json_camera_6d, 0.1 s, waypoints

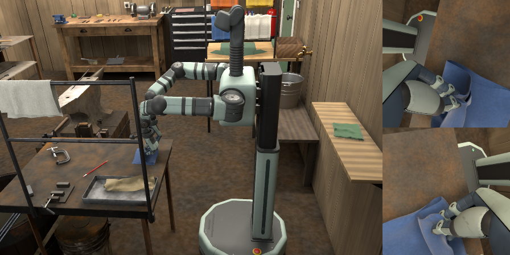R -226 89 1855, -46 87 16, 85 39 34, 0, tips 13 33 106, 19 45 106, 4 44 107, -10 38 102. L -234 134 1769, -40 57 72, -81 -59 2, 0, tips 12 -32 105, 19 -41 105, 7 -41 106, -11 -38 103. Base. Camera 1724, -4 -88 -47
{"right": {"position": [-0.226, 0.089, 1.855], "rotation": [-0.236, -0.299, 0.925, 0.854, 0.391, 0.344], "gripper": 0.000, "thumb": [0.013, 0.033, 0.106], "index": [0.019, 0.045, 0.106], "middle": [0.004, 0.044, 0.107], "ring": [-0.010, 0.038, 0.102]}, "left": {"position": [-0.234, 0.134, 1.769], "rotation": [-0.436, 0.573, -0.694, -0.805, -0.593, 0.017], "gripper": 0.000, "thumb": [0.012, -0.032, 0.105], "index": [0.019, -0.041, 0.105], "middle": [0.007, -0.041, 0.106], "ring": [-0.011, -0.038, 0.103]}, "base": [0.000, 0.000, 0.000]}

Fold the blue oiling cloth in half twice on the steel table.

{"right": {"position": [-0.230, 0.094, 1.859], "rotation": [-0.233, -0.300, 0.925, 0.855, 0.390, 0.342], "gripper": 0.000, "thumb": [0.017, 0.069, 0.089], "index": [0.016, 0.024, 0.096], "middle": [0.004, 0.033, 0.101], "ring": [-0.010, 0.038, 0.102]}, "left": {"position": [-0.238, 0.140, 1.773], "rotation": [-0.432, 0.574, -0.696, -0.809, -0.588, 0.018], "gripper": 0.000, "thumb": [0.017, -0.064, 0.090], "index": [0.016, -0.024, 0.097], "middle": [0.004, -0.031, 0.100], "ring": [-0.011, -0.038, 0.103]}, "base": [0.000, -0.001, 0.001]}
